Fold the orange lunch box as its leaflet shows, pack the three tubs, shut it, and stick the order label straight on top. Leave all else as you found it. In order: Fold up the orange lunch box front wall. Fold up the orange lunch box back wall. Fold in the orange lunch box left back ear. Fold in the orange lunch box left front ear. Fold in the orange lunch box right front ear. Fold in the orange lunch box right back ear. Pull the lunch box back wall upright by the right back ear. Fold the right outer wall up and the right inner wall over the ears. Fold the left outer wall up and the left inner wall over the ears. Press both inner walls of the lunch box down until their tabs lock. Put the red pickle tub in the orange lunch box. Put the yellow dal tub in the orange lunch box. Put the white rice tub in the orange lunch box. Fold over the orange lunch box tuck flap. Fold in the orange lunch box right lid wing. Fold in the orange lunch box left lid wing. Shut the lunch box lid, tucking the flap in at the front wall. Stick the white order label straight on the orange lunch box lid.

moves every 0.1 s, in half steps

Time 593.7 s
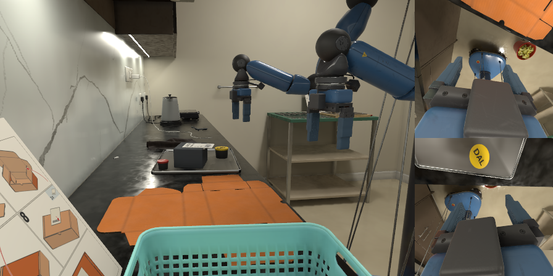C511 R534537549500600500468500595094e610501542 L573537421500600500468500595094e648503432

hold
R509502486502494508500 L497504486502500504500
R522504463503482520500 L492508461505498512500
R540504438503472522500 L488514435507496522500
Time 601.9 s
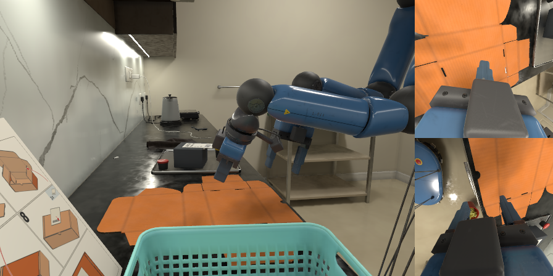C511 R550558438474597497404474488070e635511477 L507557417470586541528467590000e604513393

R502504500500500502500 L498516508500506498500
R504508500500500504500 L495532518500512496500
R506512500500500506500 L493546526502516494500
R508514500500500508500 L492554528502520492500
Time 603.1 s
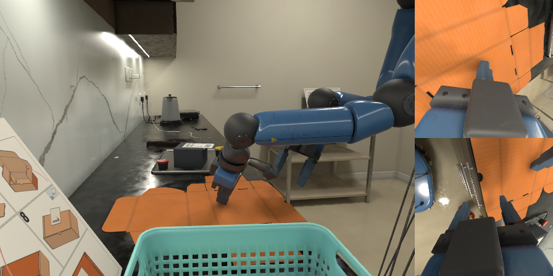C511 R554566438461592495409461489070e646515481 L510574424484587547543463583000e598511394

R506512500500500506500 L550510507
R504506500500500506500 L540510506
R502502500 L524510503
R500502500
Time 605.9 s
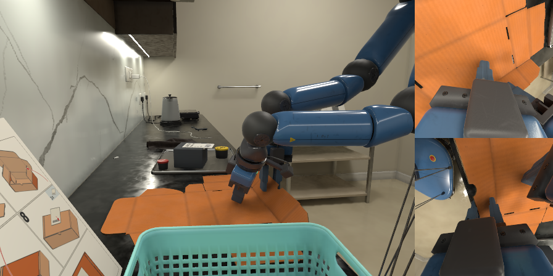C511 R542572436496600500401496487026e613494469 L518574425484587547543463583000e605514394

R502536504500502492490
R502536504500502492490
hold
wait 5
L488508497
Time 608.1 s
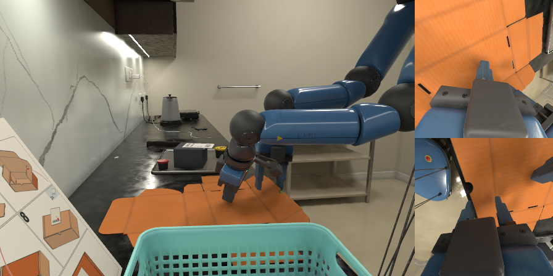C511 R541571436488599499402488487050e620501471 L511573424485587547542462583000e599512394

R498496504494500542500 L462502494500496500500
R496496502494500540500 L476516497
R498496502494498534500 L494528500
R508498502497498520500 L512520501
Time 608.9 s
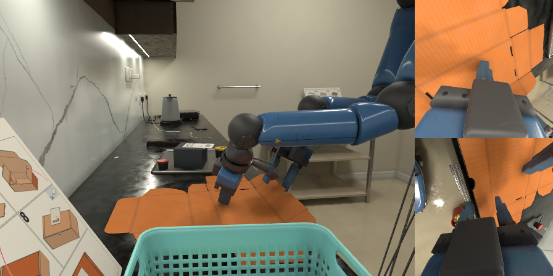C511 R546570437458590494411457487050e641514480 L511574424483587547541463584000e600512394

R522500503 L544518508
R512500501 L530518506
R502502500
hold
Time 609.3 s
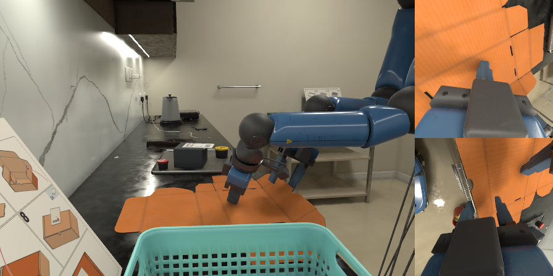C511 R550570438458590494411457487050e644515481 L515574424482587547541463584000e605514394

hold
hold
hold
R494502498500500500492 L508520502
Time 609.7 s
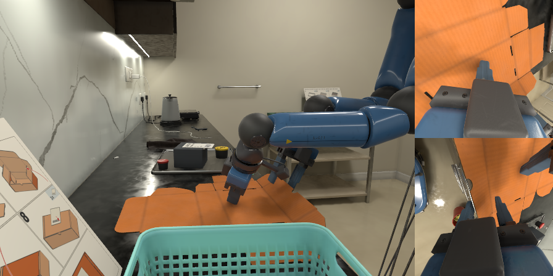C511 R549570438458590494411457487050e644515481 L515575424483587547541463584000e605514394

R488502493500502500482
R484492493 L506522502
R482484497500500498478
R472478496
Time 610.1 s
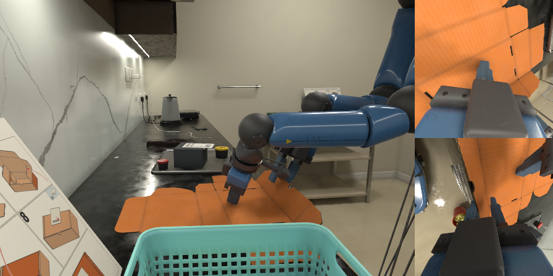C511 R547567437458591494410458488028e641514479 L515575424483587547541463583000e604513394

R466482496
R466488496500500496500
R470494496500500494500
R478496497
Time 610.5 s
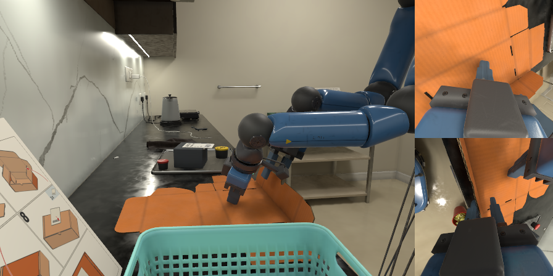C511 R542565436461592495409461488029e635511477 L515575424483587547540463583000e604513394

hold
hold
hold
R484504499
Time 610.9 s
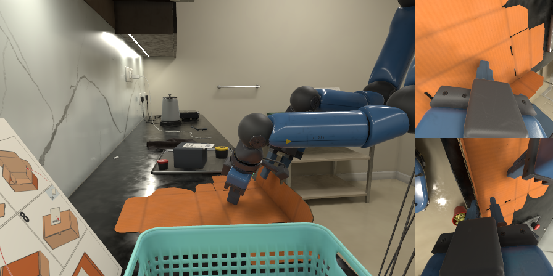C511 R541565436461592495409461488029e634510476 L515575424483587547540463583000e604513394

R480510499500498498497
R478522499503498488500
R480532497503500478494
R492536500504500470500
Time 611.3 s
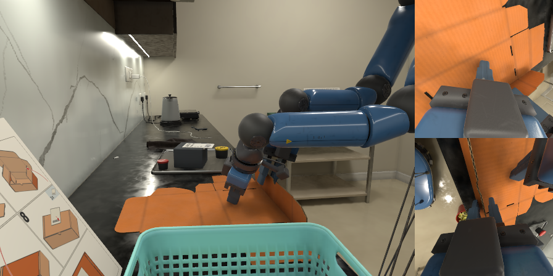C511 R539569436473596497405473487023e627506474 L515575424483587547541463583000e604513394

R504540502506500464497
R504540502504500464500
R502532500504500468479
R504520502503500478500 L502520502
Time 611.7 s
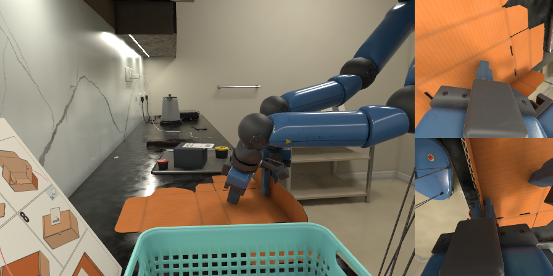C511 R541575436498600500401498486007e612493468 L515575424483587547540463583000e604513394

R502508500 L498516502
L496516502
hold
hold
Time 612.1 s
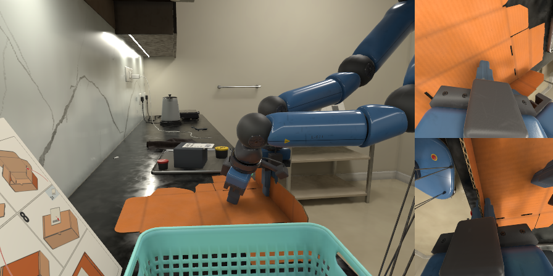C511 R542575436499600500401499487007e610491468 L515575424484587547540462583000e603513394

L496494502
R498508500 L496470502
R508506502 L496446502506494498500
R524502507 L498434498514488495500
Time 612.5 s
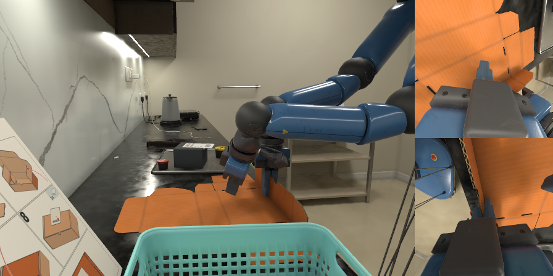C511 R542575436499600500401499486007e612493468 L514566425484586549537459583000e604514394

R543502512 L493436482518484493500
R555502515 L486446465520484495500
R559502515 L481458453520484495500
R557502517 L475470445518484493500
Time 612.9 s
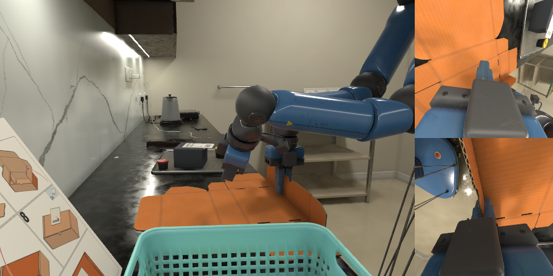C511 R553575439498600500401498486007e623504473 L511555416481578559524445580000e602513390

R549504519500502496500 L473478440516484493500
R539502520498504496500 L473482438516486493500
R523496513492502500500 L473482438516486495500
R510488507486502503500 L473482438516484495500
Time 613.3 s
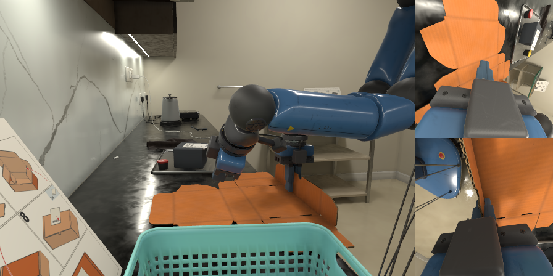C511 R559574442498600496401497487007e632510478 L505551403477571566512434574000e596510383

R504480504480502505500 L475480439516484495500
R502474504474502507500 L473480438516486495500
R500472506471502508500 L473482438516486495500
R500474506471502508500 L473484440516484495500
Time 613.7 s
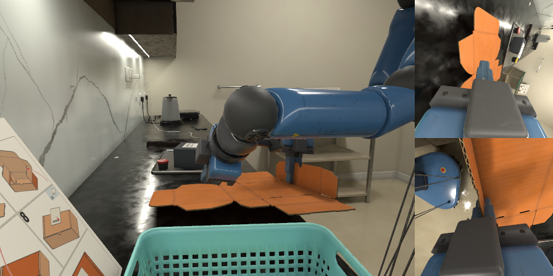C511 R560569443491597478401489490007e639513483 L499547389472563572501425566000e590505376

R500474508471504508500 L475494445516484493500
R500474508471504508500 L479506455516486493500
R499474510472504506500 L483518485510490497500
R499476510474506507500 L485530515
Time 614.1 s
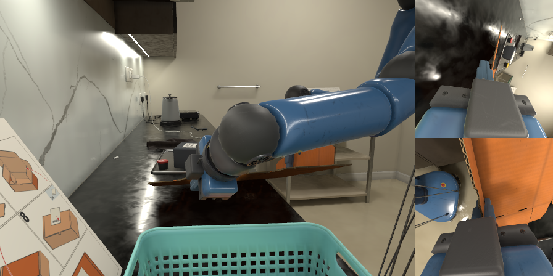C511 R559563445485591461402482495007e645516489 L495548382468557576493419558000e585499369

R500486508484504503500 L481540545
L477546561
L476542565
R500502498498500496500 L479526557
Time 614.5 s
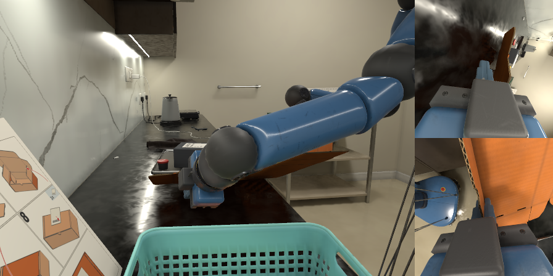C511 R559562446483588456402479497007e647517490 L489558395468557576493419558000e580496373

R500502498501492484500 L487486547500502498500
R500500500504486470500 L494446538
R500502498506486468500 L496434532500506496500
R500508496509488474500 L498438530500510492500
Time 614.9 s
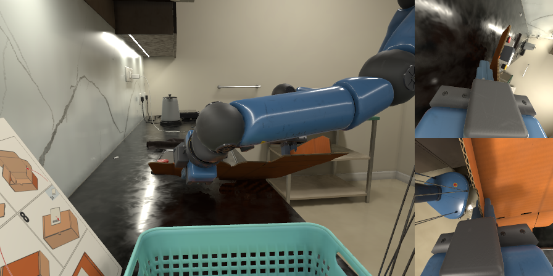C511 R559562446501591458401496489007e636513488 L488550403471558576493419558000e580498378

R502514494513492485500 L509444527503514490500
R502518494518496493500 L523452519507518488500
R504524494524500501500 L540464508505518488500
R504528494528502506500 L552476499503516490500
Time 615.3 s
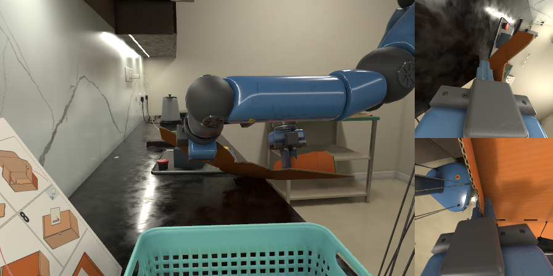C511 R559567443507595471401503486007e632511485 L494539406487558581493418557000e579497378

R504530496532502506500 L566490494501512490500
R502528498532502508500 L575498490498508492500
R500526494528502508500 L585512487496506494500
R500526494526500505500 L591520485496506496500
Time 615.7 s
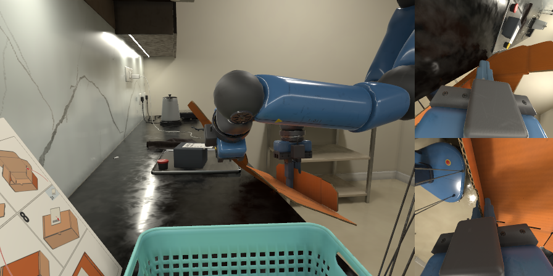C511 R560574443502600492401501488007e633510480 L511539403494560580492420559000e589505379

R498518496520500505500 L593522489494504498500
R492506496514500507500 L590524501490502497500
R492500496507498516500 L582528511486502495500
R496496496502496530500 L569532516482502495500
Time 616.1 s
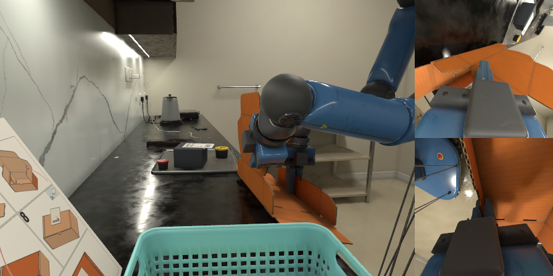C511 R560576443494600498401493489007e634511479 L528544402495565576492424565000e605513382

R498496496499498546500 L555544521476500497500
R496498494497496560500 L543558524472498496500
R496498492494494566500 L531572526468498496500
R497500490492494564500 L516578529466496496500
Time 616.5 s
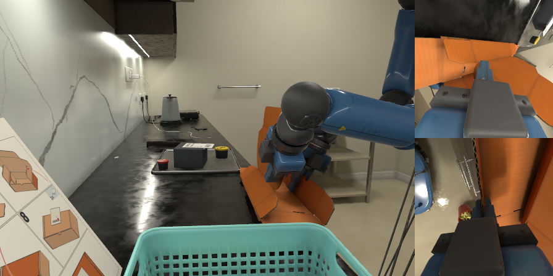C511 R561576444453588496412453492009e654518486 L536554404492577563492436577000e616517387

R495498488493492558500 L507572526466494498500
R491494485495492552500 L507566524466494498500
R492498492498494540500 L503548516470496498500
R492502492499494526500 L501530510480498499500
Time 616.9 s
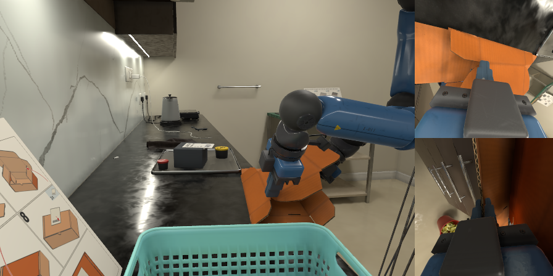C511 R561576443426567493433426494009e667520493 L537563407490589545490454588000e621518391

R492502492 L492516506494500500500
R492500492502492496500 L476506501506500498500
R490500493505494480500 L456498492514502497500
R490502495508494468500 L447498481520502497500
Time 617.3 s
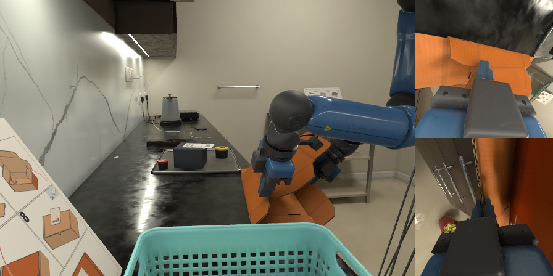C511 R561575443429570492430429494009e666520493 L532563407491587549490451586000e616517390

R492502496508494464500 L445504473524502497500
R494502498508494464500 L448516465522502497500
R496506502508494462500 L455538451514500501500
R496508504508494460500 L467558440506496502500
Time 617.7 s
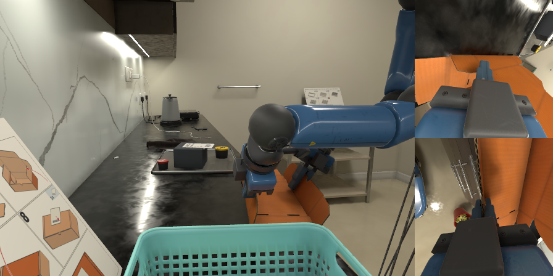C511 R560575442450586494414449492009e656518487 L523561403493576565491435576000e602512384

R494508504508494460500 L483562451
R492500498508494462500
R496498498508494464500
R498498502508494466500
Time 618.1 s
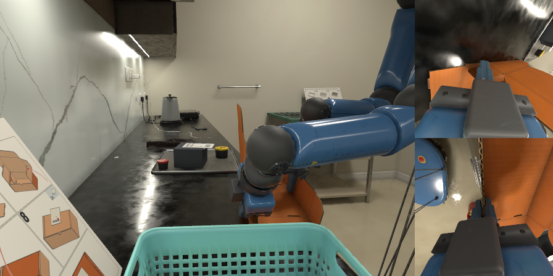C511 R560575442480598497403480490010e644515482 L520569396492576564490435576000e600511381

R498500502506494464500
R498500500506494466500
R496500498505494478500
R496500498504494492500
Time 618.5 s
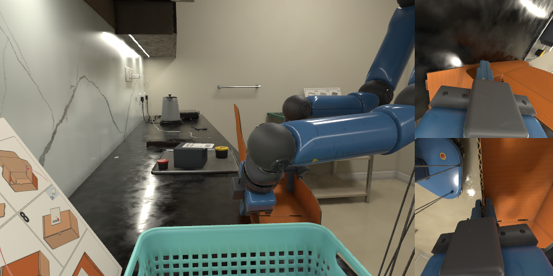C511 R560575443500600499400500490010e632510478 L520569396492577564490436576000e601511382

hold
hold
R503500490 L495502490
R507500480 L491502479
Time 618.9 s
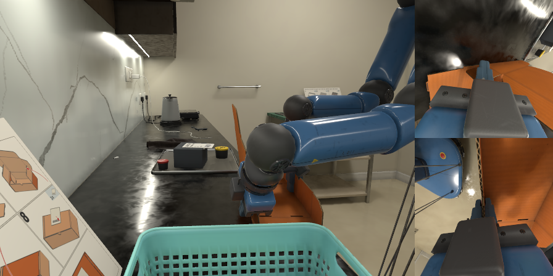C511 R561575442500600500400500490009e632510477 L520569395492577564490436576000e600511381

R506500470 L493502476
R502500466 L499502478
R495500476 L503500488
R490500491
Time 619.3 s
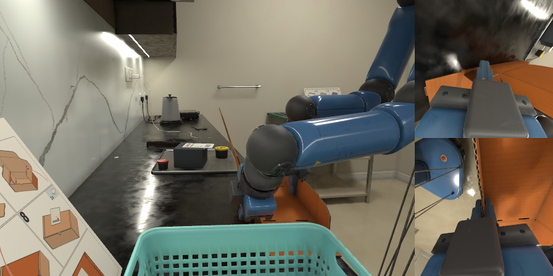C511 R561575437500600500400500490009e631508475 L519569391492577564490436576000e598510379

R492500506 L506504508
R495500516 L509506513500500500500
R499500516 L509506511
R501500510
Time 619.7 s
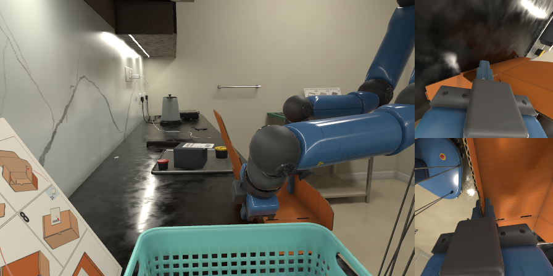C511 R560575440499600500400499490007e631509476 L521569392492576564490435575000e600511380

hold
hold
hold
L498510492496500506500
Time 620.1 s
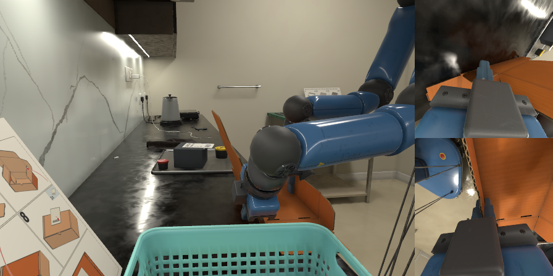C511 R560575441500600500401499490007e631509476 L521569392492576564491435575000e600511380

L495518480491500510500
L497522476491500510500
L499520476494500508500
L501514484496500506500
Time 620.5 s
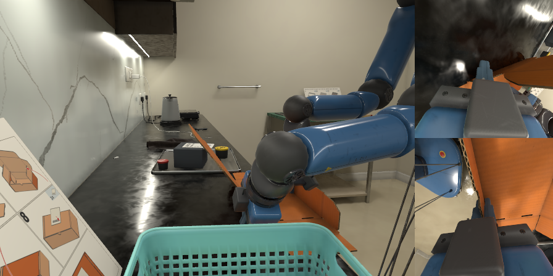C511 R560575441500600500401500487007e631509476 L520572387487578561495438579000e601511379

hold
hold
hold
L500502502
R500500502 L500502506 B500499501
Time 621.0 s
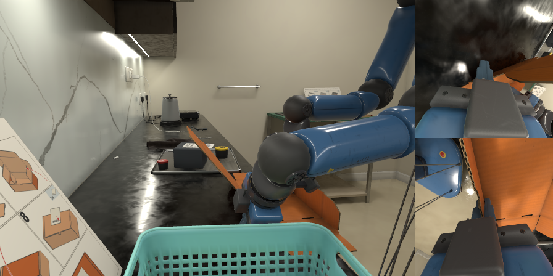C511 R560575441500600500401500487007e631509476 L520573386486579560495439579000e601511379

R500500504500502500500 L497502510 B500499504
R500500508500504500500 L497502514500502500500 B501499506
R501500510500504500500 L497502516500504500500 B501499507
R499500510500504500500 L495502518500504500500 B501498509
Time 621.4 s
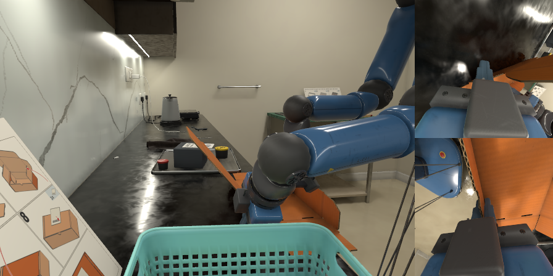C511 R560575441500600500401499487007e631509477 L520573386486579560495439579000e601511379

R501500512502506498500 L493502522500504500500 B501497511
R501500514502508500500 L493502526500506500500 B502497513
R501500518500508500500 L490502530500506500500 B502497515
R501500520500508500500 L490502530500506500500 B502497516
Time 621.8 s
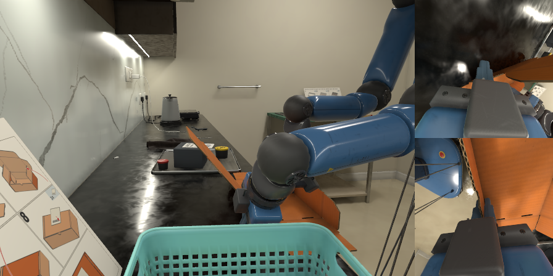C511 R560575441500600500401500487007e631510478 L519573387486579560495439579000e601510378

R501500520500508500500 L488502531500508500500 B502496518
R501500522500508500500 L488502535500508500500 B502496519
R503502522502510500500 L488500537500508500500 B502496520
R503502522502510500500 L488500537500508500500 B502496521
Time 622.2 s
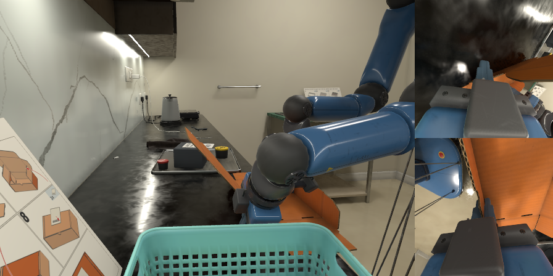C511 R560575441499600500401499487007e630512480 L519573387486579560495439579000e601509378

R501500524500510498500 L488500539500508500500 B502496522
R501500526500510498500 L486502541500510500500 B502496522
R503500526500510500500 L486502541500510500500 B503495523
R503500526500510500500 L486502541500510500500 B503495524
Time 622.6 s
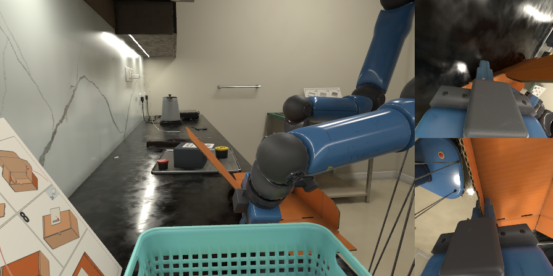C511 R560575441500600500401500488007e629513482 L519573387486579560495439579000e601507377

R503500526500510500500 L486502541500510502500 B503495524
R503502526500510500500 L486500541500510502500 B502495523
R503500526502510500500 L488500541500508500500 B502495523
R503500526502510500500 L488500541500508500500 B503496523
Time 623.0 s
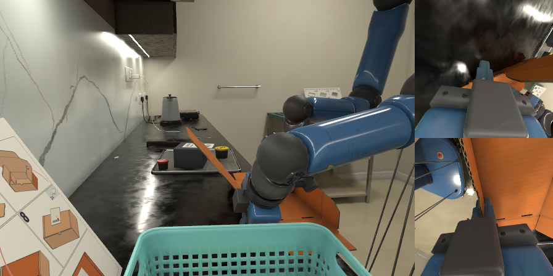C511 R560575441499600500401499487007e628515485 L520573387486579560495439579000e601505377

R503500524500510500500 L488502539502510500500 B503496523
R501502524500510498500 L486502539502510500500 B502495522
R501500524500510498500 L486502537500508500500 B502495521
R503500522500510500500 L488502537500508500500 B503496520
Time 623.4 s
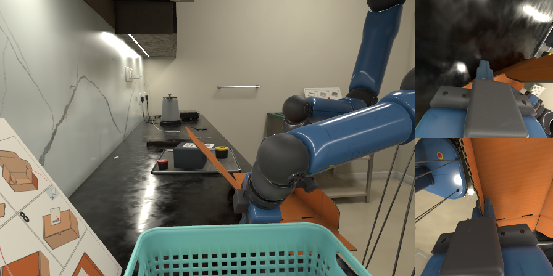C511 R560575441500600500401500487007e626516487 L519573387486578561495438579000e599502376

R503500522502510500500 L490502535500508500500 B502496520
R501500520502508500500 L488502531500506502500 B502496518
R501500518500508500500 L490502530500506502500 B502497517
R501502516500506500500 L492500528500506500500 B502497515
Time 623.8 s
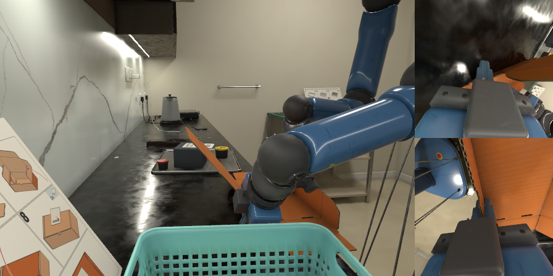C511 R560575441500600500401500487007e625517488 L519573387485578561495438578000e599500376

R501500514500506500500 L493502524500506500500 B501497514
R501500512500506500500 L493502522500506500500 B501498512
R499500510 L495502518 B501498510
R500500508500504500500 L495502514500502500500 B501498508
